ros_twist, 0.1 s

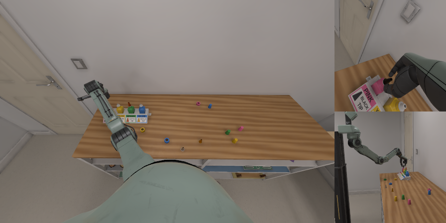R 663 527 138, 0 0 -100, 87 49 0, 15, tips 19 34 149, 20 83 150, 8 53 79, -13 50 71. Base. Head 5 50. Camera 107 7 758, 64 5 -77, 8 -100 0

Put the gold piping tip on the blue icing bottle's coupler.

twist: {linear: {x: -0.009, y: -0.010, z: 0.085}, angular: {x: 0.00, y: 0.00, z: 0.00}}
gripper: {position: 0.026}
thumb: {thumb_x: 0.000, thumb_y: 0.000, thumb_z: 0.000}
index: {index_x: 0.000, index_y: 0.000, index_z: 0.000}
middle: {middle_x: 0.000, middle_y: -0.003, middle_z: 0.022}
ring: {ring_x: 0.000, ring_y: 0.007, ring_z: 0.020}
cmd_vel: {linear: {x: 0.000, y: 0.000}, angular: {z: 0.00}}
head: {pan: 0.00, tilt: 0.00}
